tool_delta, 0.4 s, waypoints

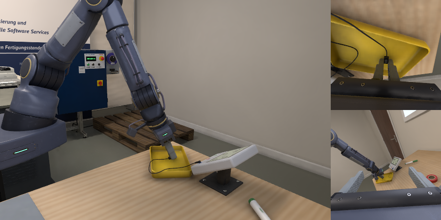R -327 62 406, 92 7 38, 33 34 -88, 110. L 34 355 730, 40 91 12, -30 0 96, 10. Camera 374, 1 26 96, 100 -3 0

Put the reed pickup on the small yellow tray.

R500500500 L500500500500500500513
